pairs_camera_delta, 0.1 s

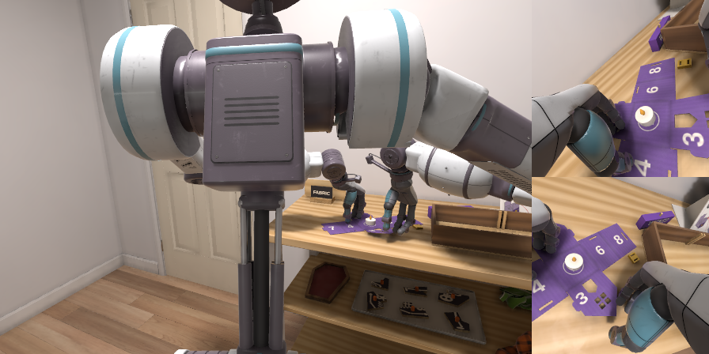R 411 161 1013, -31 95 3, 82 25 52, 37, tips 21 31 153, 30 92 156, 6 86 155. L 332 150 1190, 4 97 25, -70 20 -69, 45, tips 21 -25 153, 30 -90 155, 6 -90 155. Base. Camera 473, -4 -97 -24

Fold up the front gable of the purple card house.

R: position x=-4 y=-23 z=+7 rotation rx=+0.1 ry=-0.5 rz=+0.2 grip=-2 thumb thumb_x=+0 thumb_y=-1 thumb_z=+0 index index_x=+1 index_y=-5 index_z=-1 middle middle_x=+0 middle_y=+1 middle_z=+0 | L: position x=-1 y=+10 z=+2 rotation rx=-0.2 ry=+0.0 rz=+0.6 grip=-15 thumb thumb_x=+0 thumb_y=-4 thumb_z=+0 index index_x=+1 index_y=+2 index_z=+0 middle middle_x=+0 middle_y=+0 middle_z=+0 | base forward=+0 left=+0 turn_left=+0.0
